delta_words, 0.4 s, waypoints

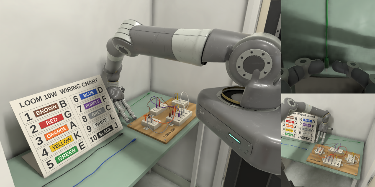R -149 551 986, -1 99 -17, 84 -8 -54, 13, tips 0 -19 158, 30 122 160, 0 17 160, -30 122 159. Base. Camera 562, 0 38 92, 100 -1 0

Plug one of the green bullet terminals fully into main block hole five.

R down 7 tipaway 0 open 1t500500500i500504497m500500500r500503497 B500500500
